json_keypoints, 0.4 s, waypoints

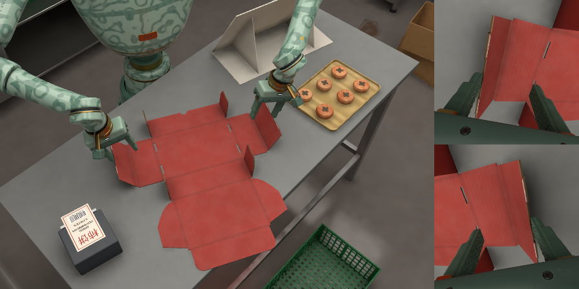R 462 -171 80, 0 27 -96, -3 -96 -27, 66. L 470 267 83, 0 -28 -96, -2 -96 28, 65. Base. Camera 1238 -153 1113, -55 19 -81, 33 94 0
{"right": {"points": [461.7, -204.2, 195.7, 463.4, -130.1, 92.0, 461.0, -212.6, 68.6]}, "left": {"points": [470.3, 300.5, 198.0, 469.8, 226.3, 94.5, 471.2, 308.3, 70.9]}, "base": [0.0, 0.0, 0.000]}

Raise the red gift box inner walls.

{"right": {"points": [458.6, -279.2, 140.1, 461.2, -178.4, 62.3, 459.5, -250.0, 16.1]}, "left": {"points": [471.5, 376.0, 143.6, 470.4, 275.1, 66.0, 471.9, 346.4, 19.7]}, "base": [0.2, 0.0, 0.000]}
